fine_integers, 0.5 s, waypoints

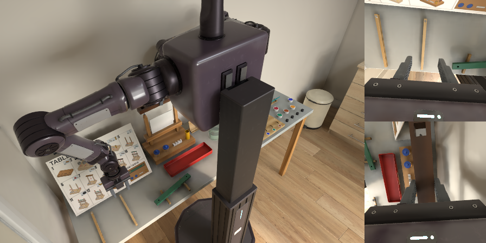R 455 20 1074, 0 26 -97, 100 -1 0, 35. L 190 401 907, 0 1 -100, 0 -100 -1, 54. Base. Camera -462 453 1797, 64 -40 -66, -57 -82 -7
45480,2018,107383,-20880,-20770,-2722,3541,19040,40132,90720,-31361,71,-31,5438,0,0,0

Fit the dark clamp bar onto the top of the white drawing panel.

45384,2065,103375,-20873,-20765,-2724,0,19030,40115,90729,-31359,71,-29,5438,-1,-20,-1
